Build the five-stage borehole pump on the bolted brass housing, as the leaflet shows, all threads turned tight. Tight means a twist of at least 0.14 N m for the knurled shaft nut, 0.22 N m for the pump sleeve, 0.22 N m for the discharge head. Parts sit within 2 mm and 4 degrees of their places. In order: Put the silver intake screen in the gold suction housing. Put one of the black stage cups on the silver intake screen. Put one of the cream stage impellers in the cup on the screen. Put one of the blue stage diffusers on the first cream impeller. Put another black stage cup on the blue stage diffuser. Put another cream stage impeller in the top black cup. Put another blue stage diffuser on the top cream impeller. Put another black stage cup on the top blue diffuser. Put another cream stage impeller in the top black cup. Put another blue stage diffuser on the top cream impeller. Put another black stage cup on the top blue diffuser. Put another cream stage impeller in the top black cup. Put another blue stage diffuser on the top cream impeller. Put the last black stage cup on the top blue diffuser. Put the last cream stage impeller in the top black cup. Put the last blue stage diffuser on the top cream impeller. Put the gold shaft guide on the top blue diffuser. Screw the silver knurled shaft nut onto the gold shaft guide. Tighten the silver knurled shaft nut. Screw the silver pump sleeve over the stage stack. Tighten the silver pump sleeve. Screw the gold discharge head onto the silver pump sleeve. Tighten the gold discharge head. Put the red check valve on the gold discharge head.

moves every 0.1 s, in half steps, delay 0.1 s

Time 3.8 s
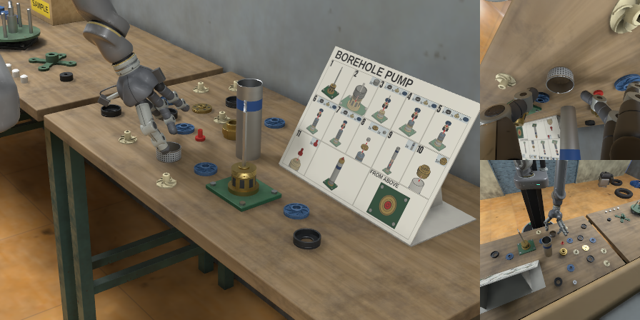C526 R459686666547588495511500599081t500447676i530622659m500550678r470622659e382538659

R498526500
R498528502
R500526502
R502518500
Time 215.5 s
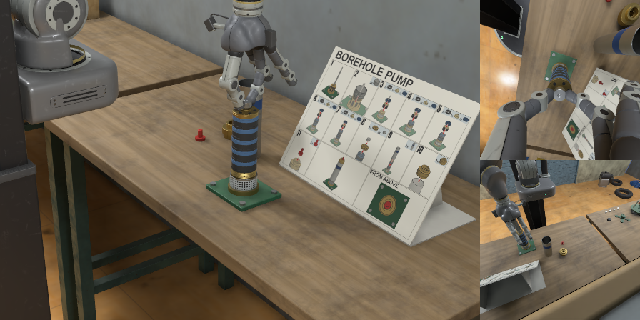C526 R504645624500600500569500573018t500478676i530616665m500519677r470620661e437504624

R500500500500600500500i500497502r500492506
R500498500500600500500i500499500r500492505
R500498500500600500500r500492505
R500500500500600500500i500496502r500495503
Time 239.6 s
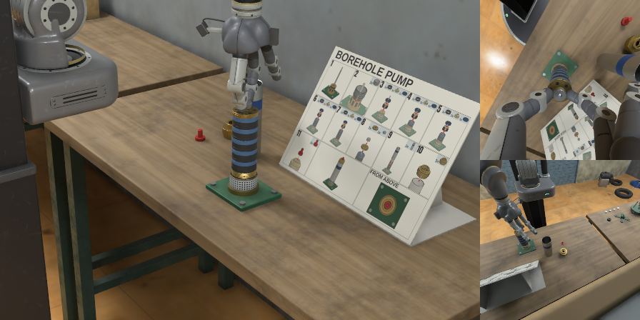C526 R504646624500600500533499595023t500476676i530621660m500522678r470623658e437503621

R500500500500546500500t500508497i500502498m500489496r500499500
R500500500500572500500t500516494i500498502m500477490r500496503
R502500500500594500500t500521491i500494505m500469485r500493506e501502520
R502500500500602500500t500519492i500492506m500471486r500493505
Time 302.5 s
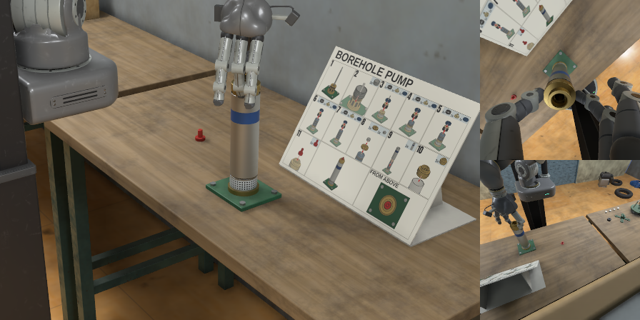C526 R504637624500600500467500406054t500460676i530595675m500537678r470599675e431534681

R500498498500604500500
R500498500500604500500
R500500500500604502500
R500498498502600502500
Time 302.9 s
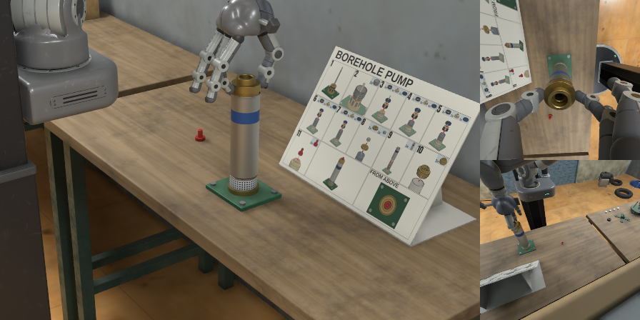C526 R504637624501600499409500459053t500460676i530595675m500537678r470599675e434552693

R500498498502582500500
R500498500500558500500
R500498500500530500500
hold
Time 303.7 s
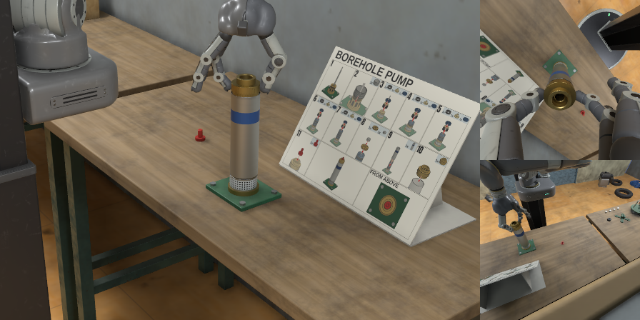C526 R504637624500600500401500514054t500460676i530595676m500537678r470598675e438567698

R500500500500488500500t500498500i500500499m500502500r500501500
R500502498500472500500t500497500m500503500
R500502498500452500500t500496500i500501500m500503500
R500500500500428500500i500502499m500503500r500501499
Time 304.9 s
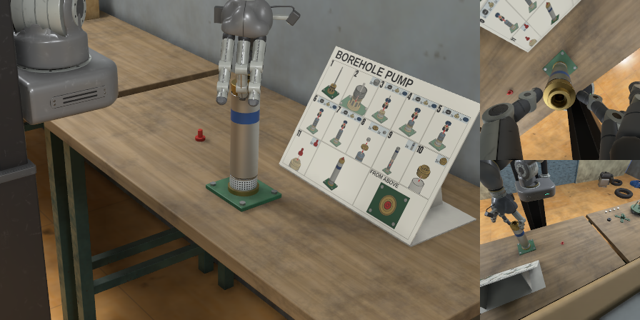C526 R504637623500600500497500400064t500455676i530623658m500542678r470621661e431531678

R502498500500398500500e491440433
R500498500500398500500
R500500500500400500500r500501499
R500500500500400500500
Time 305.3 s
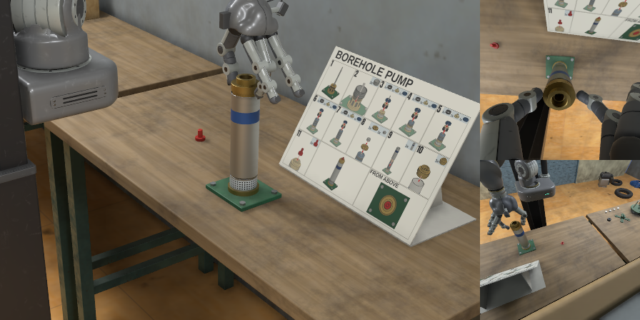C526 R504637623500600500569500428064t500455676i530625657m500542678r470625657e429517663

R500500500500400500500
R500498500500400500500e500466427
R500498502500398500500
R500500502500398500500
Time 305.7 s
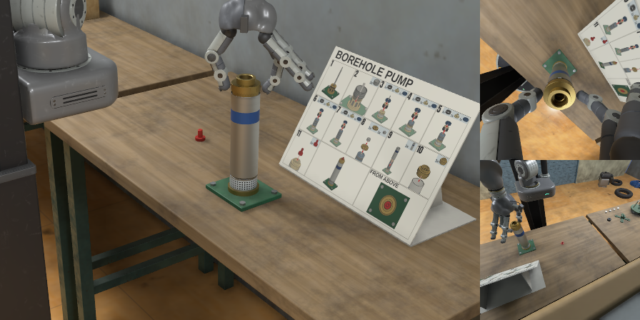C526 R504637623500600500600500498064t500455676i530625657m500542678r470625657e429508645

R500500500500400500500
R500500500500400500500e502490459
R500500500500404500500
R500500500500422500500
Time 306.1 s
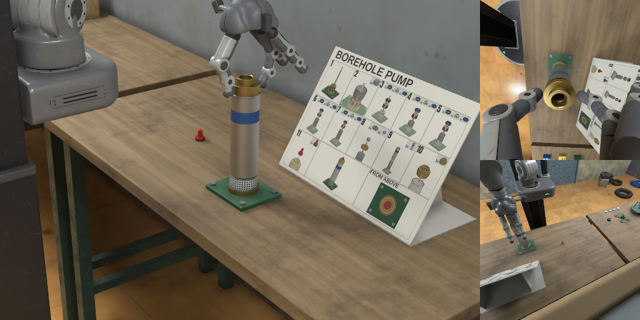C526 R504637624500600500572500569064t500455676i530625657m500542678r470625657e429504633

R500498500500442500500
R500498500500470500500
R500500500500492500500
hold
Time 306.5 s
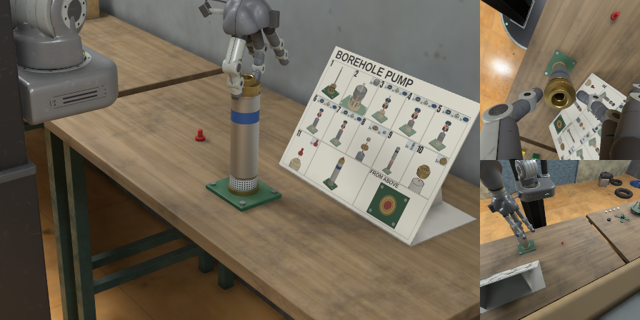C526 R504637624500600500542500591064t500455676i530625657m500542678r470625657e429503628

hold
R498500500500504500500t500504500m500496500
R498500502500506500500t500505500m500495500
R500500500500508500500t500505500
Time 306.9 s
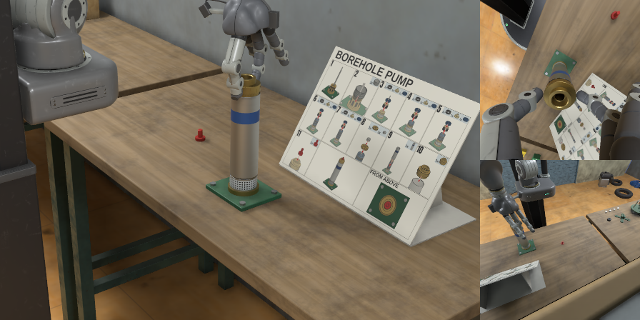C526 R504637624500600500544500590062t500456676i530625657m500541678r470625657e429503628

R502500500500510500500t500505500m500495500
R500500500500526500500t500501500m500499500
R500500500500546500500t500508499i500498501m500488498r500497503e499504520
R500500500500572500500t500515497i500495505m500477494r500493506
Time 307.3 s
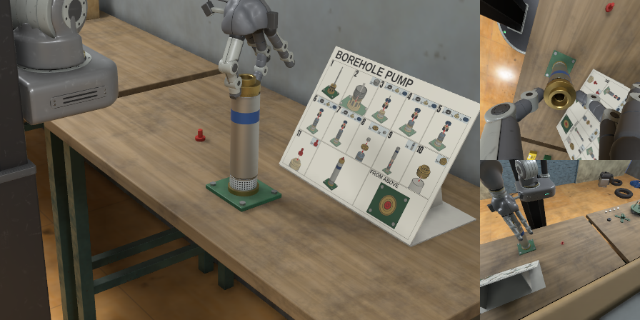C526 R504637624500600500558500582057t500459676i530624657m500539678r470625657e429503629

R500500500500594500500t500520495i500491507m500469491r500493506
R500500500500602500500i500491507m500471491r500492506
R500500500500602500500t500521495i500492506m500470491r500492506e497516555
R500500500500602500500i500492505r500492506
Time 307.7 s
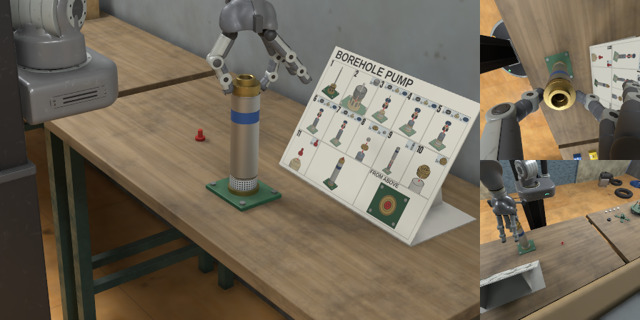C526 R504637624500600500597500524053t500460676i530614666m500537678r470616664e429505636

R500500500500602500500i500492505r500492505e498528571
R500500500500602500500i500493504r500492505
R500500500500602500500i500492505r500492505
R500500500500602500500i500493504r500492505
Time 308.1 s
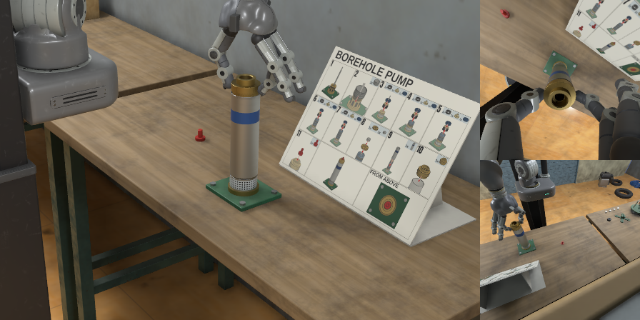C526 R504637623500600500585500447053t500460676i530605671m500537678r470607670e428511652

R500500500500602500500e505554584
R500500500500602500500
R500500500500602500500
R500500500500602500500i500498501
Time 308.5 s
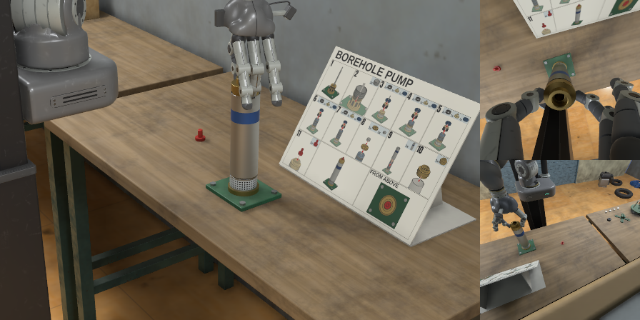C526 R504637624500600500522500402053t500460676i530600675m500537678r470600674e429522670

R500500500500602500500
R500500498500602500500
R500500498500602500500
R500500498500602500500
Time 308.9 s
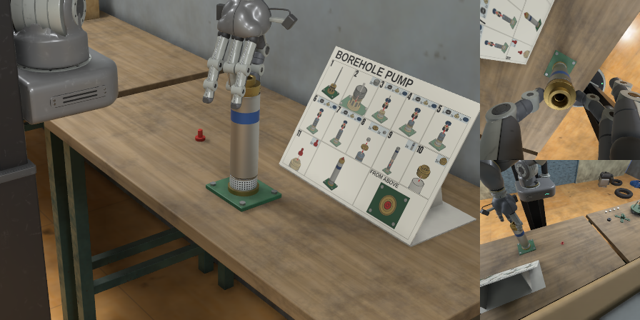C526 R504637624500600500445500416053t500460676i530598675m500537678r470600675e432538685

R500500498502602500500
R500500498502602500500
R500500498500598502500
R500500498500580502500e519566522
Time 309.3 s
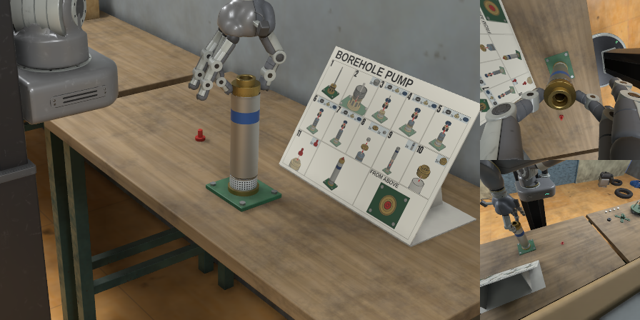C526 R504637624500600500402500480053t500460676i530598675m500537678r470600675e435556694

R500500498500558500500
R498500498500530500500
hold
hold
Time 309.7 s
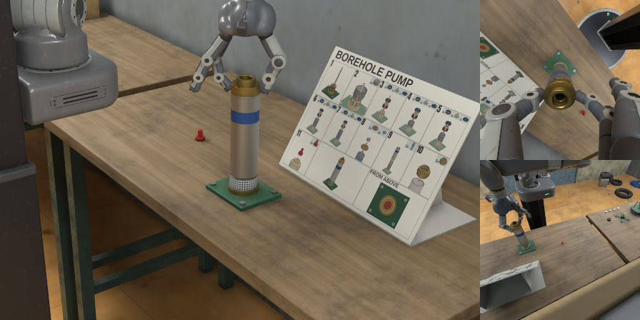C526 R504637624500600499401500516053t500460676i530598675m500537678r470600675e438567698

R500500498500498500500t500515497i500499500m500476494
R500500498500496500500t500505499m500492499
R498500498500492500500t500499500i500501500m500501500
R498500498500488500500t500498500i500501500m500502500
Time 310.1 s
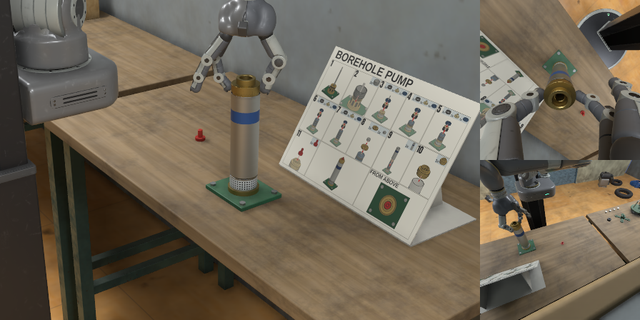C526 R504637624500600500401500514055t500460676i530597675m500537678r470600675e438566698

R500500498500474500500t500497500m500503500
R500500500500454500500t500496500m500504500
R500500500500428500500t500496500i500513492m500504500r500512493
R500500500500408500500t500498500i500519488r500515491
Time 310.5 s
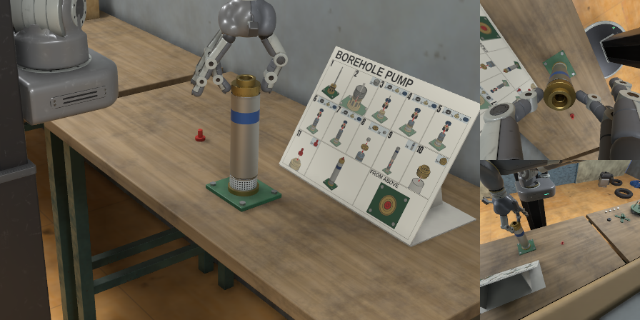C526 R504637624500600500401500486061t500456676i530599675m500541678r470600674e437561696

R500498500500400500500i500519487r500513491
R500498500500400500500i500513490r500508494
R500498500500400500500i500509493r500505496
R502500500500400500500i500506495r500507495
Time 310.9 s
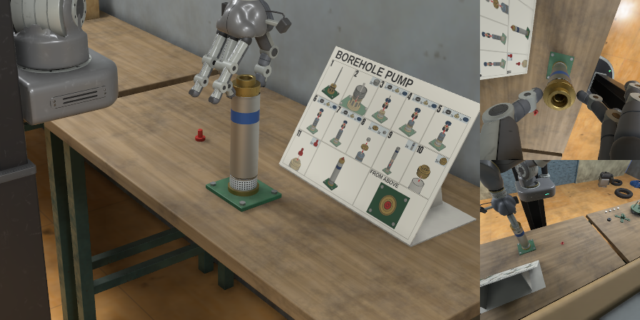C526 R504637623500600500439500421065t500455676i530619662m500543678r470613667e433544688

R502500500500400500500i500504497
R500498498500400498500r500505496
R500498498500400498500i500501499r500506494e488436439
R500500500500402500500r500506494
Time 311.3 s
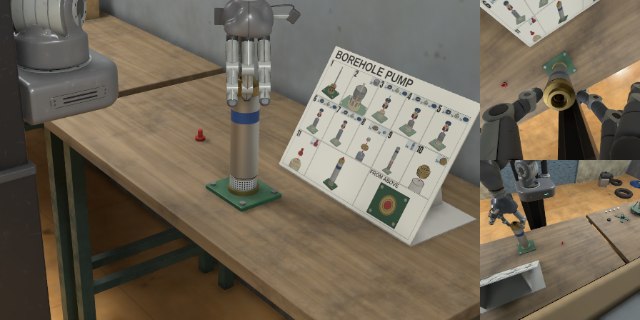C526 R504637623500600500513500401065t500455676i530625657m500543678r470619662e430527675

R500500502500400500500
R500500500500400500500
R500498500500400500500r500505496
R500498502500400500500
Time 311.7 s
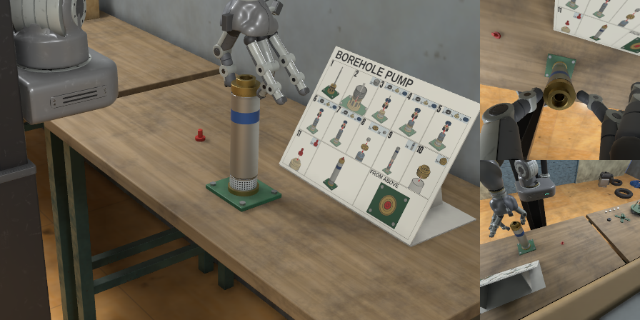C526 R504637623500600500579500439065t500455676i530624657m500543678r470619662e429514659

R500500500500400500500e499468432
R500500500500400500500r500504496
R500500502498402500500
R500500500500400500500
